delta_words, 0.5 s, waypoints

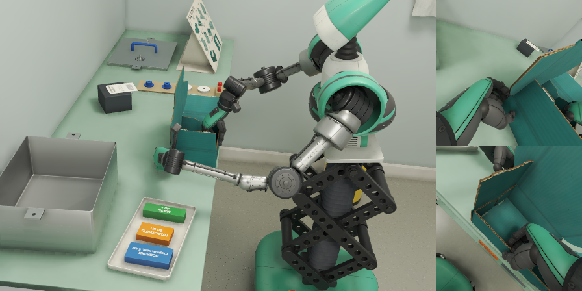R 66 956 1553, 26 96 3, -96 26 -13, 0, tips 18 39 123, 21 52 123, 4 49 122, -12 50 121, -28 52 110. L -75 942 1441, 45 47 76, 89 -20 -40, 30, tips 11 -32 123, 21 -76 125, 4 -76 126, -12 -70 121, -28 -71 109. Base. Camera 1814, 4 53 85, 100 -7 0

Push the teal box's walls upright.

R right 1 down 12 tipright 1t503537479i498482491m500493497r500500500l500500500 L right 1 down 5 away 8 tipnear 1 ccw 3 open 15t504515502i500495500m500496500r500490500l501492500 B500500500
